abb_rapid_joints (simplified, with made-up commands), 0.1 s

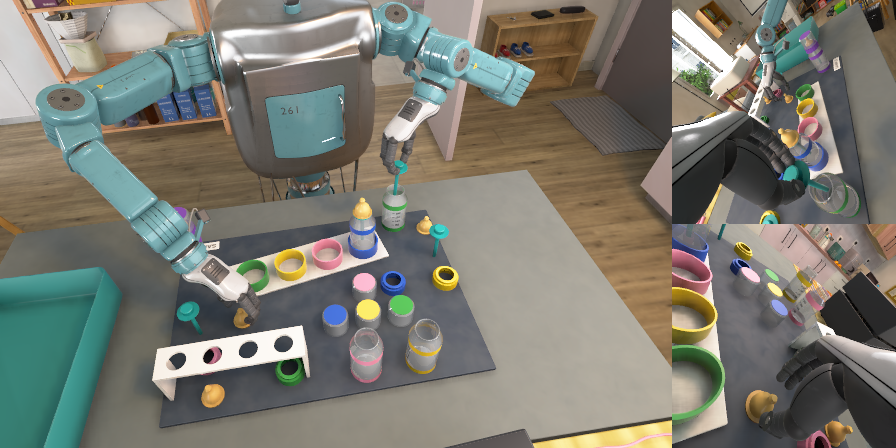R joints 110 50 -119 90 106 -31 -16, 586 -241 55, 0 0 -100, 70 71 0, 42, tips 15 19 124, 21 76 126, 4 75 125. L joints 73 49 -43 129 84 -84 10, 424 138 199, 0 0 -100, -50 87 0, 21, tips 15 -28 124, 21 -63 125, 4 -64 125. Torso joints 237. Base. Camera 1061 -136 734, -68 14 -72, 25 97 -5
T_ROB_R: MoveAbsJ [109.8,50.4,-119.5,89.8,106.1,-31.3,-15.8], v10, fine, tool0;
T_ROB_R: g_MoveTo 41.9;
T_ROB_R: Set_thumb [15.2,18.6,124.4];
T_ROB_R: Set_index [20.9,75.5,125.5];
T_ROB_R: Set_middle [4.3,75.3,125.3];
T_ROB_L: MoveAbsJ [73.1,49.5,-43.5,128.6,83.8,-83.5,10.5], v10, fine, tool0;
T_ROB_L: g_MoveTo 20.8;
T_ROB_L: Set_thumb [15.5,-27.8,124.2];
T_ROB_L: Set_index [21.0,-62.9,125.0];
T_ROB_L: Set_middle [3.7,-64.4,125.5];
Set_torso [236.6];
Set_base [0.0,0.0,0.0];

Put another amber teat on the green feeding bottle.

T_ROB_R: MoveAbsJ [107.4,49.3,-120.7,88.3,106.5,-28.3,-17.1], v150, fine, tool0;
T_ROB_R: g_MoveTo 42.4;
T_ROB_R: Set_thumb [15.3,18.3,124.4];
T_ROB_R: Set_middle [4.3,75.4,125.2];
T_ROB_L: MoveAbsJ [67.2,50.9,-45.5,129.6,78.6,-79.1,8.4], v300, fine, tool0;
T_ROB_L: g_MoveTo 5.8;
T_ROB_L: Set_thumb [16.4,-41.4,120.4];
T_ROB_L: Set_index [20.4,-54.7,122.2];
T_ROB_L: Set_middle [4.1,-58.8,123.5];
